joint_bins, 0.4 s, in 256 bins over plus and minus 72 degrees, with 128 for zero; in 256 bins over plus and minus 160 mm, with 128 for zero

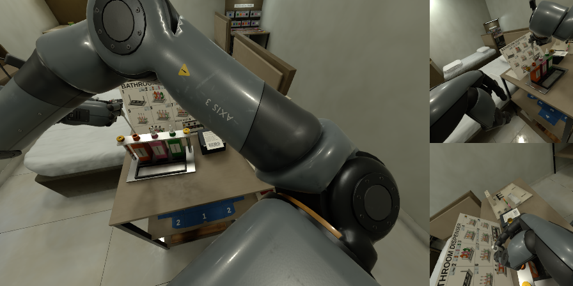R joints 126 11 -117 72 108 -107 -130, 620 -40 304, 73 -52 -45, -67 -67 -31, 0, tips 16 34 123, 24 56 125, 6 45 63, -14 43 57. L joints 62 74 -33 69 121 -86 -28, 617 355 304, -16 -30 -94, -68 72 -12, 12, tips 17 -26 124, 25 -67 125, 6 -44 75, -13 -40 66. Torso joints 611. Base. Head -38 48. Camera 112 -48 564, 53 -41 -74, -62 -79 0

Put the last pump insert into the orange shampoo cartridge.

127 130 128 131 127 132 133 1 128 128 128 128 128 128 128 128 128 128 128 128 128 128 128 128 128 128 128 33 128 128 128 128 128 128 128 128 128 128 128 128 128 128 128 128 128 128
